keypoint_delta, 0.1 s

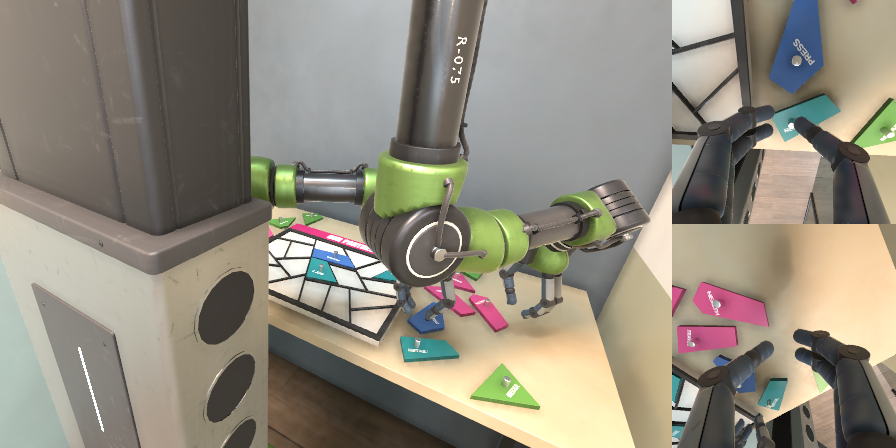R 397 371 535, 0 100 0, 45 0 -90, 22, tips 0 -20 146, 12 19 146, -12 19 146. L 197 394 527, -2 100 1, 86 2 -51, 21, tips 0 19 146, 12 -19 146, -12 -19 146. Base. Camera 1267, 3 40 92, 100 -8 0

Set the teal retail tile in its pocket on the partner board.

R500500500499500504503501496t500499500i500500500m500500500 L499511470512499506496500494t500500500i500500500m500500500 B500500500
